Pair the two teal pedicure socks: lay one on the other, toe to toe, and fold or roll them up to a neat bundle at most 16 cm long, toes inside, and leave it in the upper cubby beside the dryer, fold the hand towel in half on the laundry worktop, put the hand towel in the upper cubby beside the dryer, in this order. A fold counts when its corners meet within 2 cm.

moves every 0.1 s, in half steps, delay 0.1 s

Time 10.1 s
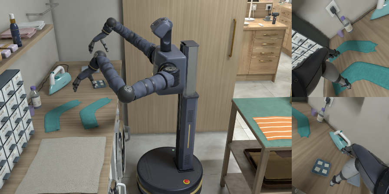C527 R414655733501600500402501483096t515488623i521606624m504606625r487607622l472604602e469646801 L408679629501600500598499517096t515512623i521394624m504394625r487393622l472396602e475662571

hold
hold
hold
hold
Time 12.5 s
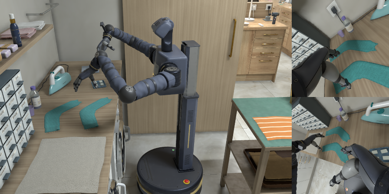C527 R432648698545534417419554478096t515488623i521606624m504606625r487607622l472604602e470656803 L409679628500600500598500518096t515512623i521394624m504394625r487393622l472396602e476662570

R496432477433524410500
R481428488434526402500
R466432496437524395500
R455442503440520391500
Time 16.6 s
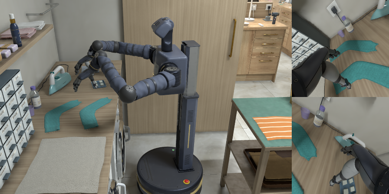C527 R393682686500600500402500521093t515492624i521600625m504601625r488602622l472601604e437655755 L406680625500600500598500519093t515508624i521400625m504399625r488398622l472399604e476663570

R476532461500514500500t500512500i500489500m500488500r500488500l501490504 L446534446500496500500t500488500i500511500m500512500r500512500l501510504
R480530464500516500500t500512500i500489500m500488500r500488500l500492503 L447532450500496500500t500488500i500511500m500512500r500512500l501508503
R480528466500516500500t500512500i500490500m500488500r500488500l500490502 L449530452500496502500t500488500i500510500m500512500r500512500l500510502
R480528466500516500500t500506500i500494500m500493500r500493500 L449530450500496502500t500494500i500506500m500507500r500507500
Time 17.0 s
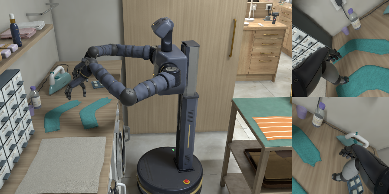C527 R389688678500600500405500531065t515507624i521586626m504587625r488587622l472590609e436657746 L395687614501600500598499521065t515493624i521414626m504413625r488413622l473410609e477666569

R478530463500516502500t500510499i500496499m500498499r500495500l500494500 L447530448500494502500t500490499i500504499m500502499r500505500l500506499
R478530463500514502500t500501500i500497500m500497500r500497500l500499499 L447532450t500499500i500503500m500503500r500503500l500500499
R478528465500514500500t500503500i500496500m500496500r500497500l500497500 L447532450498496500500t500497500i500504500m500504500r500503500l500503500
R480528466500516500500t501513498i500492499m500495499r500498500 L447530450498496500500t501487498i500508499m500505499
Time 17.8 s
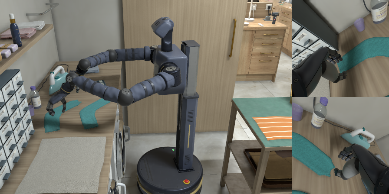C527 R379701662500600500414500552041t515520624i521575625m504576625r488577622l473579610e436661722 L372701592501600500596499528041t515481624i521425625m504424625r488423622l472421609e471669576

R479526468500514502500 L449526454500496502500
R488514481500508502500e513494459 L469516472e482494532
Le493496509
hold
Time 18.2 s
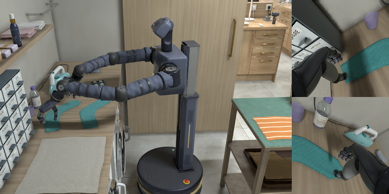C527 R375706656500600500420500560044t515517624i521576625m504576625r488577622l473579610e440661709 L362707582501600501595499530044t515483624i521424625m504424625r488423622l472421609e465668585

hold
L500500500
hold
hold
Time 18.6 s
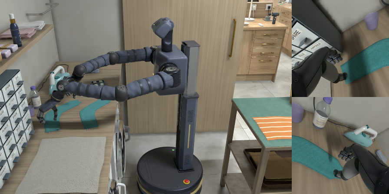C527 R375706656500600500420500560044t515517624i521576625m504576625r488577622l473579610e440660709 L362706583500600500595500530044t515483624i521424625m504424625r488423622l472421609e465668585

L500498500
hold
hold
L500500500
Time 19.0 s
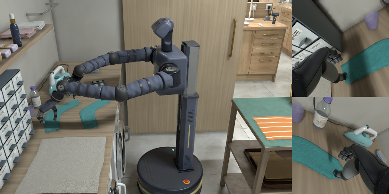C527 R375706656500600500420500560044t515517624i521576625m504576625r488577622l473579610e440660709 L362706583500600500595500530044t515483624i521424625m504424625r488423622l472421609e465668585

hold
R500510502 L502512502
R500532504500498500500 L502532504498500500500
R500544504 L502544504
R500540502 L502542502
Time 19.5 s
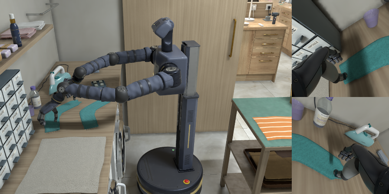C527 R375712657500600500419500559044t515517624i521576625m504576625r488577622l473579610e439664710 L362712583500600500595500530044t515483624i521424625m504424625r488423622l472421609e466671585

R500532502 L502532500
R502526500 L502526500
R502518500 L500518500
R500510500
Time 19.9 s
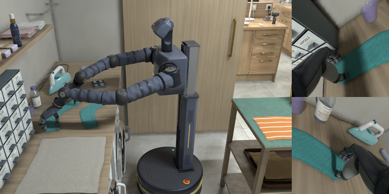C527 R375717657500600500419500559044t515517624i521576625m504576625r488577622l473579610e439667710 L363718583500600500595500530044t515483624i521424625m504424625r488423622l472421609e466674585

hold
hold
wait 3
L502498502
hold
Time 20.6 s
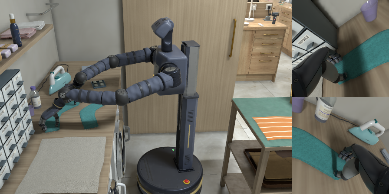C527 R375718657500600500419500559044t515517624i521576625m504576625r488577622l473579610e439667710 L362718583500600500595500530044t515483624i521424625m504424625r488423622l472421609e466674586

hold
hold
L500502500
R500504500 L500506500
R500508500 L500508500
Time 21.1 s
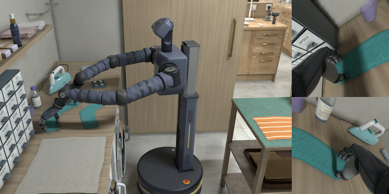C527 R375718657500600500419500559044t515517624i521576625m504576625r488577622l473579610e439667710 L363718583500600499595500530044t515483624i521424625m504424625r488423622l472421609e466674585

R500510500 L500510500
R500514500 L500516500
R500518500 L500520500
R498502500 L498502500
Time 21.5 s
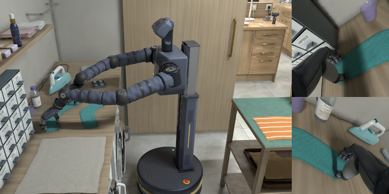C527 R375719657499600500419500559044t515518624i521576625m504576625r488577622l473579610e440668710 L363719583500600500595501530043t515482624i521424625m504424625r488423622l472421609e466674586

Lt501501500
hold
hold
Li500499501m500499501
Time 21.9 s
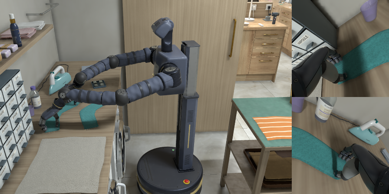C527 R375719657500600500419500559044t515517624i521576625m504576625r488577622l473579610e440668710 L362718583500600500595500530044t515483624i521424625m504424625r488423622l472421609e466674586

R500502500
hold
R500504500i500501500 L502504500
Rt500501500i500499500r500499500 L502508500t500499500i500502500m500501500r500501500
R500506500t500505500i500495500m500496500r500495500l500496500 Lt500495501i500506500m500505500r500505500l500504500
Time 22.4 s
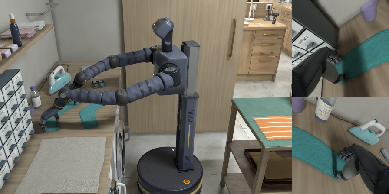C527 R375719657500600500419500559044t515517624i521576625m504576625r488577622l473579610e440668710 L363718584500600499595500530044t515483624i521424626m504424626r488423622l472421609e466675585

Rr500495500 L500510498t500495500
R500508500i500495500m500496500r500495500 Lt500495500i500507500m500506500r500505500l500504500
Rt500504500i500495500m500496500r500495500l500496500 L498512498t500495500i500507500m500506500r500505500l500504500
Ri500495500m500496500r500495500l500496500 Lt500495500i500507500m500506500r500505500l500504500
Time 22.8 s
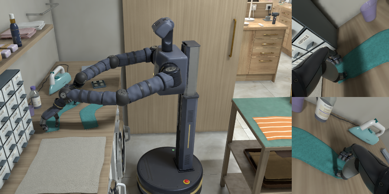C527 R375719657500600500419500559036t516520624i521571625m504572625r488572622l473575610e440668710 L363718584499600499595501530035t515479625i521429626m504429626r488428622l472425609e466675585

Rt499504500i500495500m500496500r500495500l500496500 L500514500t500495500i500508500m500506500r500505500l500505500
R496510502t499505500i500495500m500496500r500495500l500495500 Lt500494500i500508500m500506500r500505500l500505500
Ri500495500m500496500r500495500l500495500 Lt500494500i500508499m500506500r500505500l500505500
Rt500505500i500495500m500496500r500495500l500495500 L500512498t500494500i500509499m500506500r500505500l500506500
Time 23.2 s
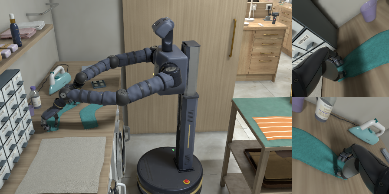C527 R375719657500600500419500559027t515523625i521565625m504566625r488565622l472569610e440668710 L363718584499600499595501530020t515473625i521439626m504438626r488436622l472432609e466675585

R498512500t500506500i500495500m500496500r500495500l500494500 Lt500494500i500507500m500506500r500505500l500506500
Rt500506500i500495500m500496500r500495500l500494500 Lt501494500i500506500m500506500r500505500l500506500
Rt500507500i500495500m500496501r500495500l500494500 L496514498t501493500i500507499m500506500r500505500l500506500
R496510502t500507500i500494500m500496501r500494500l500494500 Lt500493499i500507498m500506499r500505500l500506500
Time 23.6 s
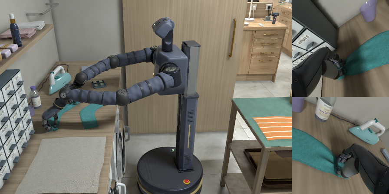C527 R376719656500600499419500559019t515526625i521559626m504562625r488559622l472562610e440668710 L363718584500600499595501530008t515468625i521446626m504445626r488441622l472438610e466675585

Rt500508499i500494500m500495500r500494500l500494500 L498514498m500506499r500505500l501506500
Rt500508499i500494499m500494499r500494500l500494500 Lt500498499m500506500r500505500l501506500
Rt500507500i500493499m500494500r500494500l501494500 Lt502480493i499509496m500504497r500507500l500507500
Rt500506500m500495500l501494499 Lt504465485i498517492m501507495
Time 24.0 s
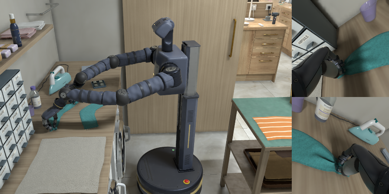C527 R375719657500600500419500559006t515534625i521552626m504556625r488552622l472555610e440668710 L363718584500600499595500530001t514467625i521450625m504450626r488448622l473446610e466675585

R498512500t500501500i500495499m500495500 Lt506456476i497523488m501509493
Rm500494500 Lm501510494
R496512500t500506498i500498499m500499499 L496514498
Rt502522492i499490496m500497497 L496516498
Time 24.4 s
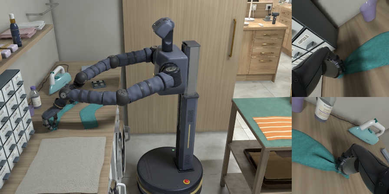C527 R376719657500600500419500559000t515535625i521549625m504550626r488547622l473549609e439668710 L363718584500600499595500530000t515464625i521450626m505450625r488453622l472451610e466675585

R498510500t504537483i498483492m501493495 Lm499511494
Rt506543476i497477488m501489494
hold
R496510500 Lm497510494
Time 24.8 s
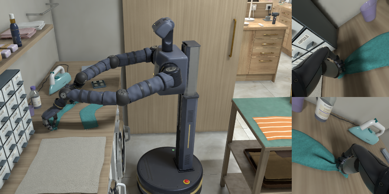C527 R376719657500600500419500559000t515540624i521550625m505551625r488547622l473549609e439668710 L363718584499600500595501530000t515464625i522450626m508450625r488453622l472451610e466675585

hold
L498514498
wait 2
R496494500 L498498498
R496478500 L496482498
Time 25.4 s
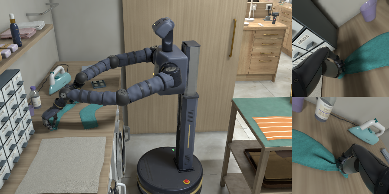C527 R376719657500600500419500559000t515540624i521550625m505551625r488547622l473549609e439668710 L363718584500600500595500530000t516464625i522450626m508450625r488453622l472451610e466675585

R496466500 L496468500
R500458500 L500458502
R502458502 L504458500
R502464500 L502462500
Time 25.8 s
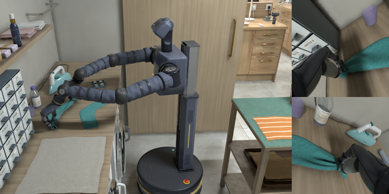C527 R375711657500600500419500559000t515542624i521550625m505551625r488547622l473549609e439665710 L363712584500600500595500530000t515464625i522450626m508450625r488453622l472451610e466672585

R500480500 L500480500
L498494500
hold
hold
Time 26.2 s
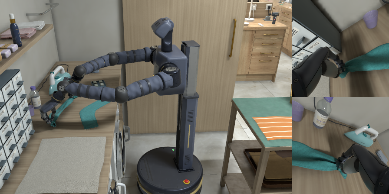C527 R375708657500600500419500559000t515542624i521550625m505551625r488547622l473549609e439662710 L363708583500600499595500530000t515464625i522450626m508450625r488453622l472451610e465670585

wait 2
R504494502 L504494502
R519464510500496500500 L522466517
R536434520 L541432531500502500500
R549420528500494500500e488460557 L554418538500504500500
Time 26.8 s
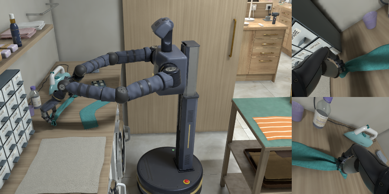C527 R377705657500600500419500558000t515542624i521550625m505551625r488547622l473549609e438661713 L364705585500600500595500530000t515464625i522450626m508450625r488453622l472451610e467669583

R555422530500494500500e492448557 L560420541500504500500
R551434528500494500500e497440550 L558434537502504500500
R550448524500494498500e503440547 L555446534
R544462519500496498500e506446537 L547460527500502498500e519482478
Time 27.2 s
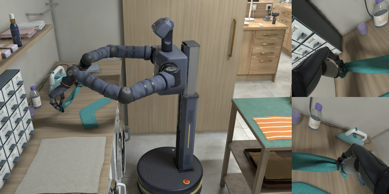C527 R389687664499600500416499554000t515542624i521550625m505551625r488547622l473549609e437647728 L378687594499600500596501528000t516464625i522450626m508450625r488453622l472451610e474665573

R538474518502498498500e507456527 L542472523500502498500
R531490513502498498500e506472521 L532488516
R523508509e504482517 L523508511
R518538504e501498512 L516540502
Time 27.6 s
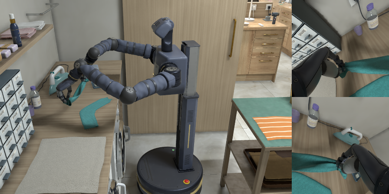C527 R397683667499600500415499552000t515542624i521550625m505551625r488547622l473549609e438640733 L386682598499600500596501527000t516464625i522450626m508450625r488453622l472451610e477664569

R514564500e495518506 L514564498
R514572498 L515572494
R518568498 L519566492
R530554497 L531554493
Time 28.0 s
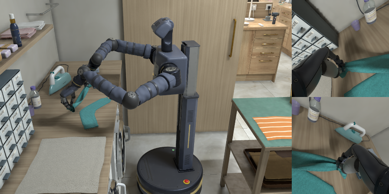C527 R400694668500600501415499552000t515542624i521550625m505551625r488547622l473549609e437644734 L389694598500600500596500527000t516464625i522450626m508450625r488453622l472451610e480670566

R543542497 L541542492
R551532496e498508496 L549534491
R553530494e503486494 L551530490
R549528495e503486494 L547528491
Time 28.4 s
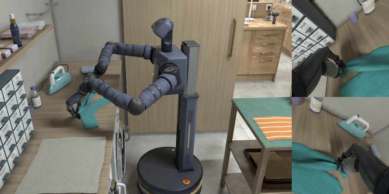C527 R408704667500600501415499552000t515542624i521550625m505551625r488547622l473549609e436649733 L397704596500600500596500527000t516464625i522450626m508450625r488453622l472451610e488675561

R545526497 L543526493
R541524496 L539524492
R537524496 L537524492
R535522496 L537524494
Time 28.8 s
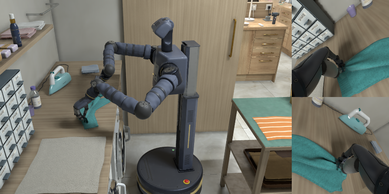C527 R418710666500600500415499552000t515542624i521550625m505551625r488547622l473549609e436648732 L407710594500600500596501527000t516464625i522449626m508450625r488453622l472451610e496678555

R535522496e501496488 L535522494
R532520498e504482486 L533518494
R530516497e504484486 L529514493
R518508500e500498496 L517510496
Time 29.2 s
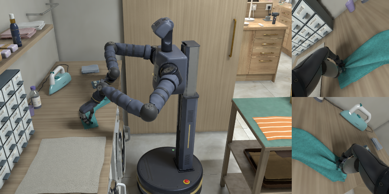C527 R427715665500600501415499552000t515542624i521550625m505551625r488547622l473549609e437647728 L416715593500600500596500527000t516464625i522449626m508450625r488453622l472451610e505679551

R506502501e500500498
hold
L500500502
hold
